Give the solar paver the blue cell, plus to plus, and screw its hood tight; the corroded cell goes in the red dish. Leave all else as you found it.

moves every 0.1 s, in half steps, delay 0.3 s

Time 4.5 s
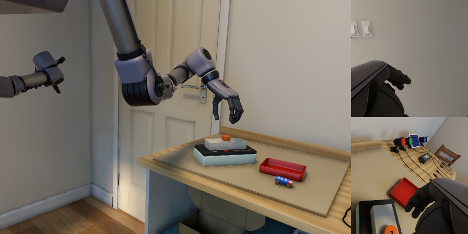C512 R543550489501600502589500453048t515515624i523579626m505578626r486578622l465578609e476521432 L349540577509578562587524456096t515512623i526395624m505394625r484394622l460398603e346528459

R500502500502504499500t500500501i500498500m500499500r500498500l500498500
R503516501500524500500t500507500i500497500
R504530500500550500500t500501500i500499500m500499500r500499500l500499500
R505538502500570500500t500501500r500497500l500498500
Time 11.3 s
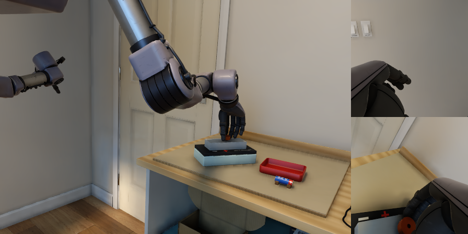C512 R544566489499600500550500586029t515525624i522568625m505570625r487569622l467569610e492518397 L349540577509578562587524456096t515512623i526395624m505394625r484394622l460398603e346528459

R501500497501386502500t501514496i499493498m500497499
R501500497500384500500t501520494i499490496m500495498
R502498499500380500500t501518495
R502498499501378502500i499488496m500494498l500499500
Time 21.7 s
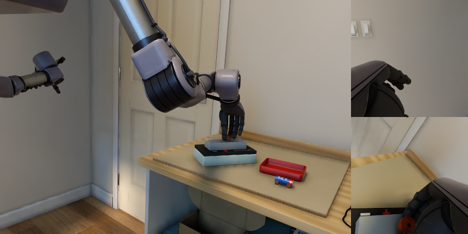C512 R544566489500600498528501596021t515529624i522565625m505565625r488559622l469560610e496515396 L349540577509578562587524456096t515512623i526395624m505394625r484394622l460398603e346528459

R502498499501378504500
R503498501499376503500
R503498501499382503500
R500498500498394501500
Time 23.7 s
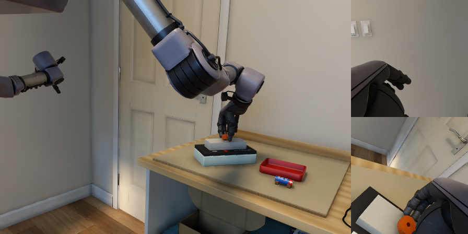C512 R544565488500600498483502599035t515522624i523572626m505571625r487572622l467572610e505509400 L349540577509578562587524456096t515512623i526395624m505394625r484394622l460398603e346528459

R501500502501622497500
R501500502501622497500
R501500502499624498500
R501498502499624498500
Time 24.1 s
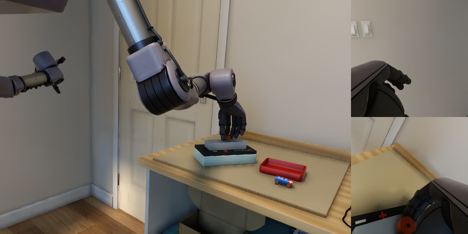C512 R544565489499600500563501578035t515522624i523572626m505571625r487572622l467572610e488520399 L349540577509578562587524456096t515512623i526395624m505394625r484394622l460398603e346528459

R503498501497624499500
R503498501497624499500
R501498504497624499500
R501498502497624499500
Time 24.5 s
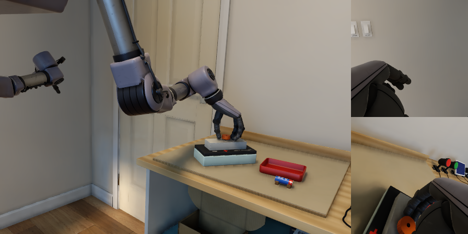C512 R544566489499600501600501501035t515522624i523572626m505571625r487572622l467572610e476524419 L349540577509578562587524457096t515512623i526395624m505394625r484394622l460398603e346528459

R500498500497610499500t500503500i500497500m500497500r500496500l500498500
R501496497497574499500t500507500i499493500m500494500r501493500l501494500
R499498498498538501500t500510500i499490500m500491500l502491500
R499500498498514501500t500504500i499494500m500495500r501494500l501495500
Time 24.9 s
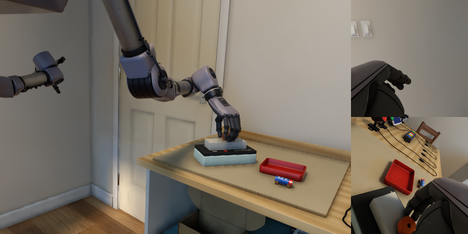C512 R544566489500600501563501422035t515522624i523572626m505571625r487572622l467572610e479516443 L349540577509578562587524457096t515512623i526395624m505394625r484394622l460398603e346528459

R500500500498504501500t500499500i500499500r500495500l501495500
Rt501507498i500496498r501494500l501495500
Rt501515496i499493497m500497498
R500500500500482500500t502521494i499490497m500495498
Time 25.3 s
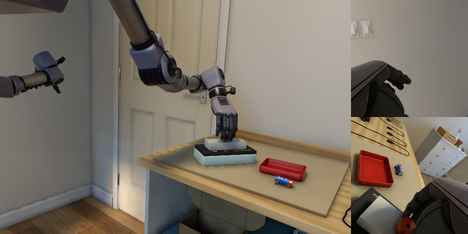C512 R544565489500600500531500405024t515526625i522565626m505565626r488565622l468564610e484509451 L349540577509578562587524456096t515512623i526395624m505394625r484394622l460398603e346528459

R500500500500436500500
R500500500500396500500i499489497m500494498
R497500499500380500500t502518495
R499500498500376500500
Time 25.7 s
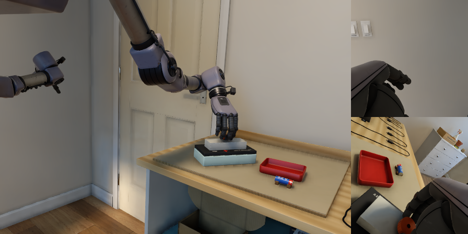C512 R544565489500600500535500406022t515528624i522565625m505565625r488559622l469560610e483510451 L349540577509578562587524456096t515512623i526395624m505394625r484394622l460398603e346528459

R499500498500378500500
R499500498502378499500
R501500497503378501500
R501500497501378502500
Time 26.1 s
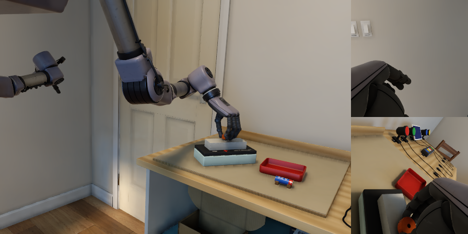C512 R544565489500600500592500462022t515528624i522564625m505565625r488559622l469560610e475522431 L349540577509578562587524456096t515512623i526395624m505394625r484394622l460398603e346528459

R501500497500376500500
R501500497503376501500
R501500497503380501500
R501500497501384502500
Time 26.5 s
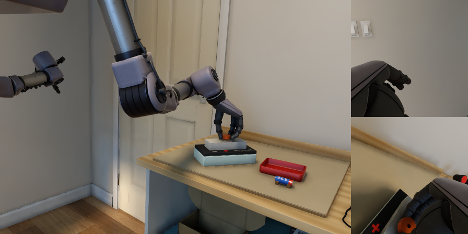C512 R544565489500600499588501547022t515528624i522564625m505565625r488559622l469560610e480523408 L349540577509578562587524456096t515512623i526395624m505394625r484394622l460398603e346528459

R501500497501388502500
R504500499501386504500
R504500499501386504500
R504500499499382503500
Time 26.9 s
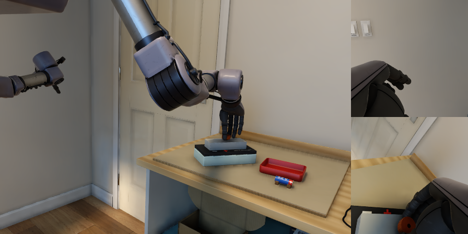C512 R544565489501600499520501598021t516528624i522564625m505565625r488559622l469560610e498514396 L349540577509578562587524456096t515512623i526395624m505394625r484394622l460398603e346528459

R504500499499378503500
R503500501499378503500t500517495
R502500499499386503500
R500500500498394501500
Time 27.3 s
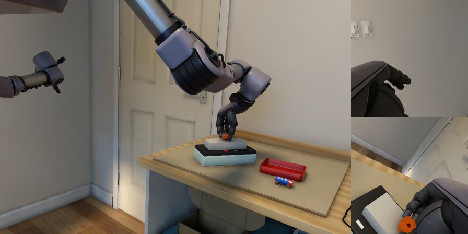C512 R544565488501600500441501581021t516529624i522565625m505565625r488559622l469560610e508507410 L349540577509578562587524457096t515512623i526395624m505394625r484394622l460398603e346528459

R498498501498414501500t500508498i500494499m500497499
R498498501498444501500t501500500i500499500m500499500
R498500501498486501500t500499500i500501500m500501500r500501500l500501500
R498500501497532499500
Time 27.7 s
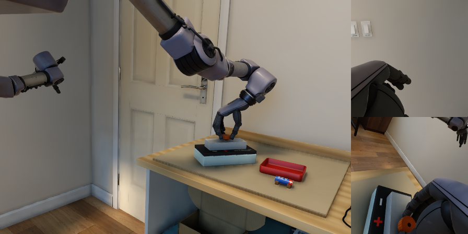C512 R544565488500600501401500510021t516529624i522566626m505566625r488559622l469560610e508497442 L349540577509578562587524457096t515512623i526395624m505394625r484394622l460398603e346528459

R499500498497562499500t499500500i500501500m500501500r500502500l500502500
R499500498500580500500t500499500i500501500m500501500r500502500l500502500
R500500500500598500500t501495500i500504500m500505500r500505500l499505500
R497500499501616502500t500495500i500504500r499508500l498508500
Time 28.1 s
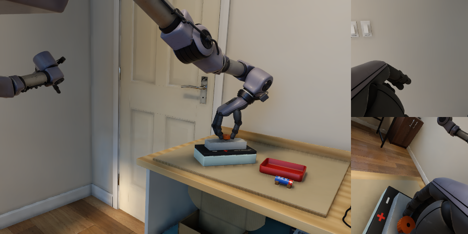C512 R544565489500600501400500497025t516527624i522567626m505567626r488559622l469560610e508493448 L349540577509578562587524456096t515512623i526395624m505394625r484394622l460398603e346528459

R496500500503624501500m500503500r499510500l498508500
R496500501503624501500t499499500l498507500
R497498503503620501500
R499498503504616500500
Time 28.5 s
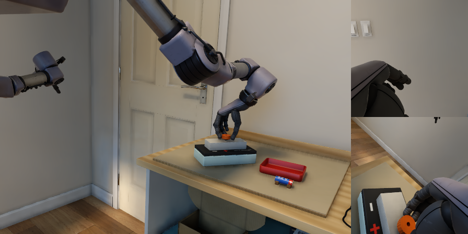C512 R544565489501600499421502561033t516523625i523571626m505571626r488564622l468565610e509505421 L349540577509578562587524456096t515512623i526395624m505394625r484394622l460398603e346528459

R499500503504614499500
R499500503504618499500
R500500504501622497500
R501500504501624497500
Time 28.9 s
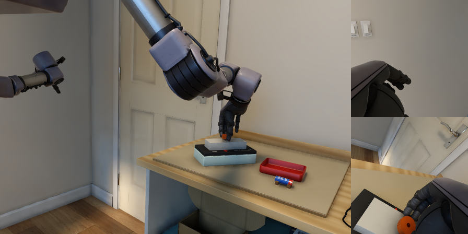C512 R544565489500600498494502600035t515522625i523572626m505572626r487572622l467572610e503510398 L349540577509578562587524456096t515512623i526395624m505394625r484394622l460398603e346528459

R503500501501622497500
R503498501499622498500
R503500501497622499500
R501498504497626499500
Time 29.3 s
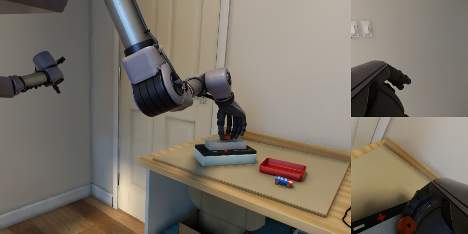C512 R544565489499600500572501569035t515522625i523572626m505572626r487572622l467572610e486521401 L349540577509578562587524457096t515512623i526395624m505394625r484394622l460398603e346528459

R501498502497626499500
R501498502497624499500
R502498499497624499500
R500498500497618499500t500503500i500496500m500498500r500498500l500499500
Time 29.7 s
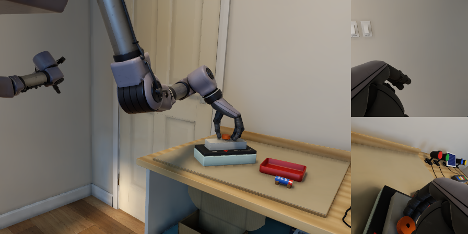C512 R544565489499600501599501487035t515522625i523572626m505572626r487572622l467572610e475524423 L349540577509578562587524457096t515512623i526395624m505394625r484394622l460398603e346528459

R500498500496588500500t500506500i499493500m500494500r501494500l501496500
R500496500496548500500t500506500i499493500l502493500
R500498500498478501500t500505500i499492500m500494500r501494500l501493500
R500500500500416500500t500500499i500497499m500494499r501494499l501495499
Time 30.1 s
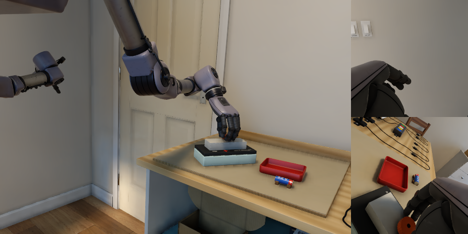C512 R544565489500600502553501415034t515523625i523571626m505571626r487571622l467572610e480514445 L349540577509578562587524457096t515512623i526395624m505394625r484394622l460398603e346528459

R497504499500386500500t500504499i500496499m500498499r501493500l501494499
R497502499500380500500t500512497i500494498m500498499l501495500
R497500499500376500500t501519495i499490497m500497498r500497500
R497502499500378500500t501520494i499489497m500496498
